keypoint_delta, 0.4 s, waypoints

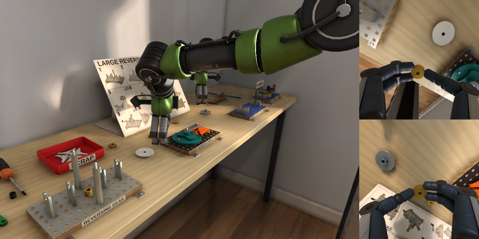R 91 297 1005, -1 100 0, 12 0 -99, 16, tips 0 -17 129, 12 16 130, -12 17 131. L -40 296 616, 0 100 0, 15 0 99, 17, tips 0 17 128, 12 -17 130, -12 -17 130. Base. Camera 1177, 1 35 94, 100 -2 0

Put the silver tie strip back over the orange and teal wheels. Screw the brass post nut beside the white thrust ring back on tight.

R540437494504500484501499514t500504499i500498499m500496498 L541497583497501485502501514t500497499i500503499m500503499 B500500500
